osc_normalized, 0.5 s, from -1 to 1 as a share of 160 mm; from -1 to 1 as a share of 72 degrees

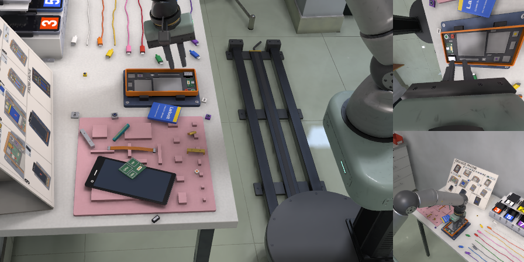R 515 -144 57, -24 0 -97, 97 0 -24, 18. Camera 645 897 918, -13 -68 -72, -99 10 8

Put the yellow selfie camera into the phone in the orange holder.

[0.665, -0.074, 0.021, -0.003, -0.089, 0.000, 0.72]
